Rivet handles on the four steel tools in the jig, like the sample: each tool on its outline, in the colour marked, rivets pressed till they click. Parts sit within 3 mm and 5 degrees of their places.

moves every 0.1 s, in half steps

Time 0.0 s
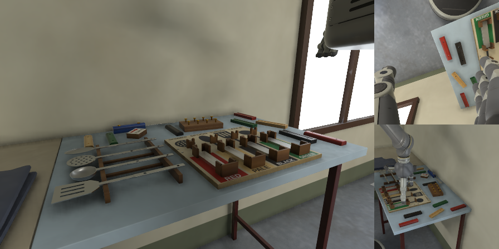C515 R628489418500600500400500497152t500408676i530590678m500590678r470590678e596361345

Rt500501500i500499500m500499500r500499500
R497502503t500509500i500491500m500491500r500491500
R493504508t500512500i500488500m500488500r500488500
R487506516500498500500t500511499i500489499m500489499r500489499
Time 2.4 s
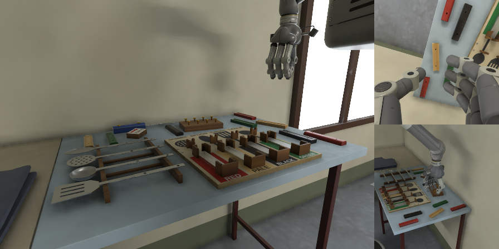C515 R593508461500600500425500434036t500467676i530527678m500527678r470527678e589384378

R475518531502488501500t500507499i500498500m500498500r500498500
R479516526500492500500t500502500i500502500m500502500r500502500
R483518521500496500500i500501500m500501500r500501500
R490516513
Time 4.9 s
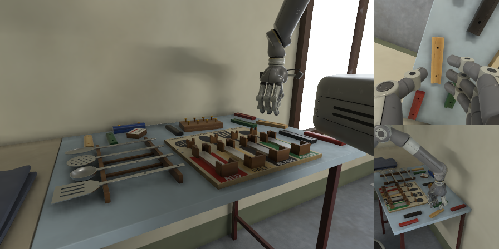C515 R588544467500600500429500430035t500470676i530528678m500528678r470528678e587420384

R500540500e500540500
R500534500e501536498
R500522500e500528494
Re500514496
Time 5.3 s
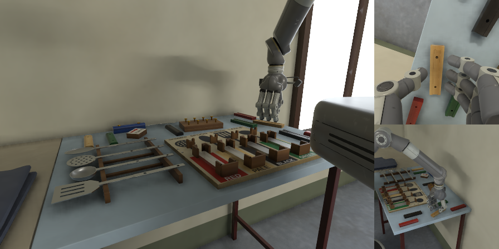C515 R588551467500600500429500430035t500470676i530528678m500528678r470528678e587428384

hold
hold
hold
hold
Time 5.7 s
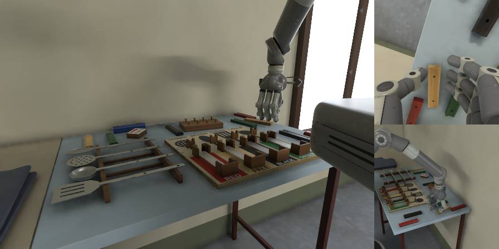C515 R588551467500600500429500430035t500470676i530528678m500528678r470528678e587429384

hold
hold
R492488510
R480476524
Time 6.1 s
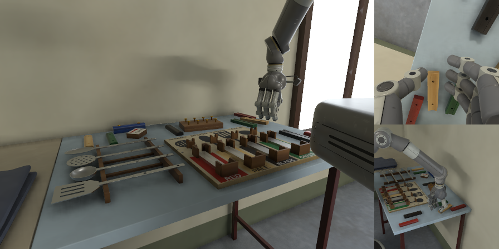C515 R587549469500600500429500430035t500470676i530528678m500528678r470528678e587429384

R461482545
R449500557
R459518548
R476526527
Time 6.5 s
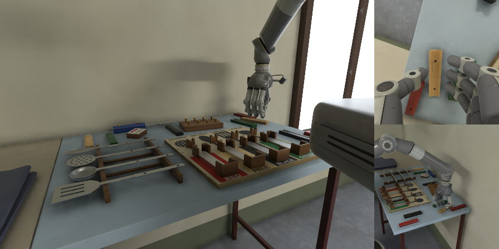C515 R578550479500600499429500430035t500470676i530528678m500528678r470528678e583438389

R491516512
hold
hold
hold
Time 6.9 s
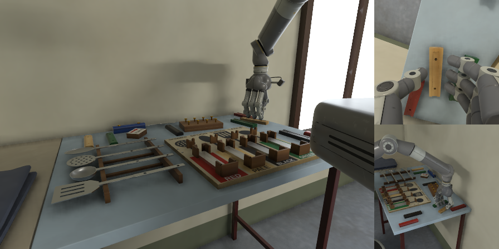C515 R577551480500600500429500430035t500470676i530528678m500528678r470528678e582440391

R495492507
R488486515502498501500
R485496516
R488510515500498500500
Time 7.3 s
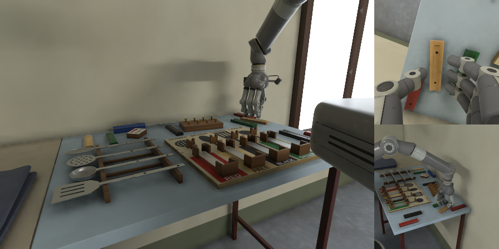C515 R575550483500600500429500429035t500470676i530528678m500528678r470528678e581441391

R494512509
hold
R500498500
hold
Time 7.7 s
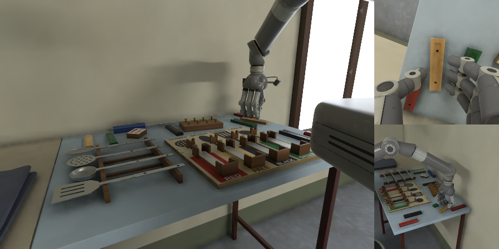C515 R574551483500600500430500429035t500470676i530528678m500528678r470528678e581443392

R500502500
R500516500
R500530500
R499532502
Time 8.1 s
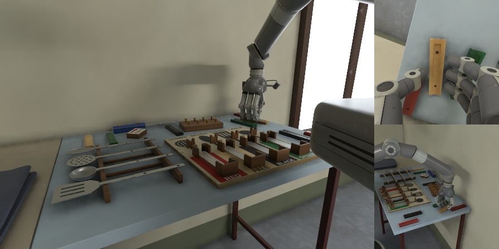C515 R574555483500600500430500429035t500470676i530528678m500528678r470528678e581445393

R500522500
R500510500
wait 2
Rt500503500i500496500m500496500r500496500
Rt500504500
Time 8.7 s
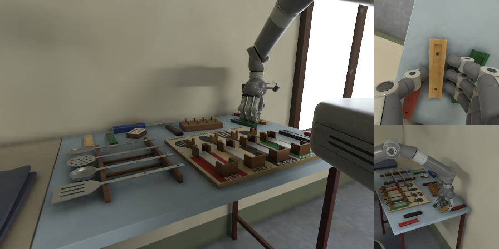C515 R574557484500600500430500429034t500470676i530528678m500528678r470528678e581447394

Ri500496500m500496500r500496500
Rt500504500i500496500m500496500r500496500
R501502498499500502500t500504500i500496500m500496500r500496500
Rt500499500i500496500m500496500r500496500
